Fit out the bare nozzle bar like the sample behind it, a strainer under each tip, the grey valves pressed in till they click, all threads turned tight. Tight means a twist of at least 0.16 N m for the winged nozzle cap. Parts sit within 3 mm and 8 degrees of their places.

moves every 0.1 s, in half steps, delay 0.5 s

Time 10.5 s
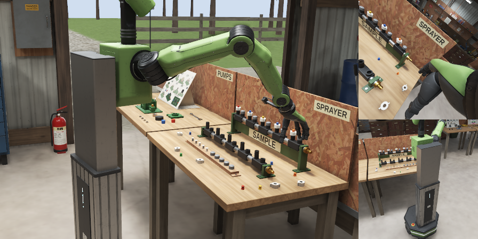C515 R620629663500600500579500561096t515488623i521606624m504606625r487607622e559528621

R499498498 B503497555
B503497551
B503497547
R500500498 B502497544
B501497539
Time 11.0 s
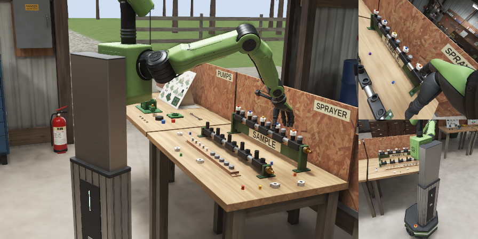C515 R617629705500600500563500577096t515488623i521606624m504606625r487607622e567528651

B501497534
B501497529
B501497525
B501497521
B501497517
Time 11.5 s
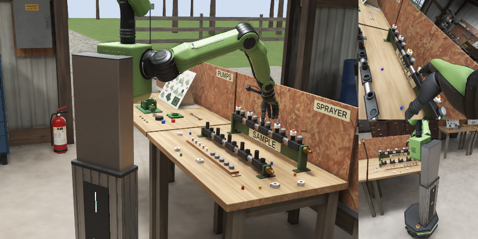C515 R608629735500600500549500587096t515488623i521606624m504606625r487607622e568528672

R500500498 B500497512
B500497508
hold
hold
hold
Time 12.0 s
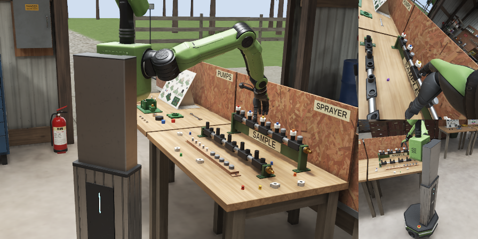C515 R602629749500600500542500591096t515488623i521606624m504606625r487607622e567528684

B500500500
Ri501500500r500494501
Ri502500500m501500500r500467498
Rm502500500r502439474
Ri502500500m502500500r502445453
Rr505471451
